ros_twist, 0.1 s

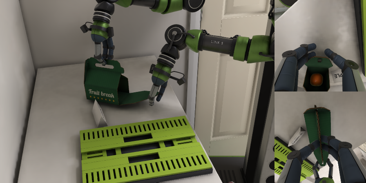R 572 112 164, -1 -3 -100, -37 -93 3, 0, tips 0 -8 144, 12 7 146, -12 8 146. L 395 183 42, 24 -10 -97, 37 93 0, 20, tips 0 19 146, 12 -18 147, -12 -18 146. Base. Camera 377 1189 686, 7 -85 -52, -100 -5 -4

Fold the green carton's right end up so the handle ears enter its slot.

right_twist: {linear: {x: -0.006, y: -0.010, z: -0.007}, angular: {x: 0.00, y: 0.00, z: 0.00}}
right_gripper: {position: 0.000}
right_thumb: {thumb_x: 0.000, thumb_y: 0.000, thumb_z: 0.000}
right_index: {index_x: 0.000, index_y: 0.000, index_z: 0.000}
right_middle: {middle_x: 0.000, middle_y: 0.000, middle_z: 0.000}
left_twist: {linear: {x: 0.067, y: -0.030, z: 0.103}, angular: {x: 0.00, y: 0.00, z: 0.00}}
left_gripper: {position: 0.020}
left_thumb: {thumb_x: 0.000, thumb_y: 0.000, thumb_z: 0.000}
left_index: {index_x: 0.000, index_y: 0.000, index_z: 0.000}
left_middle: {middle_x: 0.000, middle_y: 0.000, middle_z: 0.000}
cmd_vel: {linear: {x: 0.000, y: 0.000}, angular: {z: 0.00}}
